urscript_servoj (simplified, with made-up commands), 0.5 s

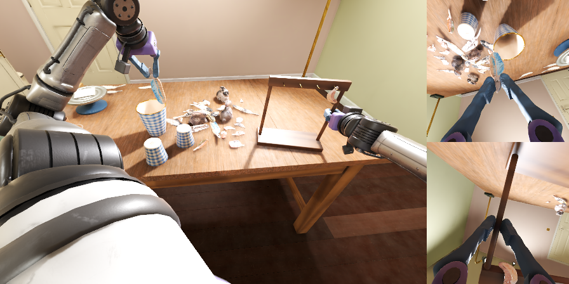R joints 87 -18 -121 32 -140 7 -103, 737 193 143, 73 60 -32, -63 78 0, 11. L joints -35 71 75 123 66 -115 52, 308 601 274, 33 39 -86, -77 64 -1, 10. Torso joints 144. Camera 94 63 480, 48 56 -67, 76 -65 0
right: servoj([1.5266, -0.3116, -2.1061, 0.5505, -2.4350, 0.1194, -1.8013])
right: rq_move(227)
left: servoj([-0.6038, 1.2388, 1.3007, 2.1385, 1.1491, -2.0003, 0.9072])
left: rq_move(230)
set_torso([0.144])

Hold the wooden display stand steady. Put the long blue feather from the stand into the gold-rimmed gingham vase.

right: rq_move(255)
left: servoj([-0.7101, 1.1338, 1.4639, 2.1274, 1.0775, -1.9639, 0.7625])
left: rq_move(231)
